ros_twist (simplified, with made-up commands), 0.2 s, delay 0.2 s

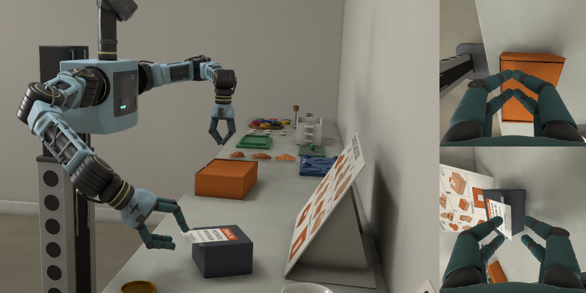R 487 -599 87, 68 39 -62, -55 -30 -78, 30, tips 18 -23 131, 19 23 131, -19 23 131, -19 -23 131. L 404 188 150, -1 0 -100, 100 1 -1, 0, tips 18 6 130, 19 -8 130, -19 -6 130, -19 7 130. Base. Camera 836 -1662 502, -23 95 -19, 97 24 2

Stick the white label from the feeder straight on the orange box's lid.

right_twist: {linear: {x: 0.006, y: 0.002, z: 0.001}, angular: {x: 0.00, y: 0.00, z: 0.00}}
right_gripper: {position: 0.030}
right_thumb: {thumb_x: 0.000, thumb_y: 0.000, thumb_z: 0.000}
right_index: {index_x: 0.000, index_y: 0.000, index_z: 0.000}
right_middle: {middle_x: 0.000, middle_y: 0.000, middle_z: 0.000}
right_ring: {ring_x: 0.000, ring_y: 0.000, ring_z: 0.000}
left_twist: {linear: {x: -0.003, y: 0.001, z: 0.001}, angular: {x: 0.00, y: 0.00, z: 0.00}}
left_gripper: {position: 0.000}
left_thumb: {thumb_x: 0.000, thumb_y: 0.000, thumb_z: 0.000}
left_index: {index_x: 0.000, index_y: 0.000, index_z: 0.000}
left_middle: {middle_x: 0.000, middle_y: 0.000, middle_z: 0.000}
left_ring: {ring_x: 0.000, ring_y: 0.000, ring_z: 0.000}
cmd_vel: {linear: {x: 0.000, y: 0.000}, angular: {z: 0.00}}
